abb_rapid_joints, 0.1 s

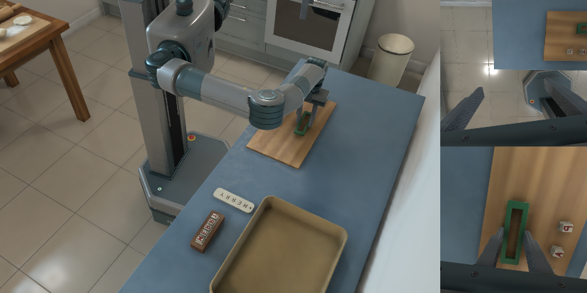R joints 97 20 -100 102 -85 81 -4, 569 -31 835, 0 0 -100, -100 9 0, 41. L joints -13 134 32 115 133 -83 40, 448 343 1112, 0 0 -100, 0 -100 0, 128. Torso joints 583. Base. Camera 678 -1167 1890, -26 62 -74, 93 37 -1
T_ROB_R: MoveAbsJ [97.4,19.9,-100.3,102.0,-85.0,81.0,-3.6], vmax, fine, tool0;
T_ROB_R: g_MoveTo 40.7;
T_ROB_L: MoveAbsJ [-13.4,133.6,31.8,114.5,133.3,-83.0,39.5], vmax, fine, tool0;
T_ROB_L: g_MoveTo 128.0;
Set_torso [582.8];
Set_base [0.0,0.0,0.0];

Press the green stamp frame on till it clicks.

T_ROB_R: MoveAbsJ [100.4,22.9,-98.4,104.4,-81.9,83.5,-4.4], vmax, fine, tool0;
T_ROB_R: g_MoveTo 30.7;
T_ROB_L: MoveAbsJ [-13.4,133.6,31.8,114.6,133.3,-83.0,39.6], vmax, fine, tool0;
Set_base [0.0,0.1,0.0];
